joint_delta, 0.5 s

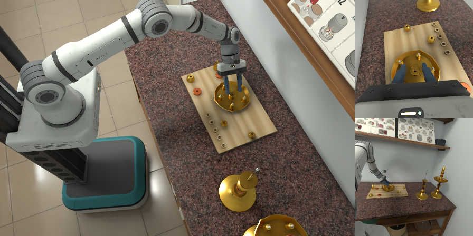R joints -21 70 63 -46 67 -52, 725 95 72, 10 -66 -74, -99 -15 0, 42. Torso joints 605. Base. Camera 456 -515 1060, 2 45 -89, 100 -8 -2

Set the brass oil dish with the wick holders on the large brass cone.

R501529484495490510500 B500500500
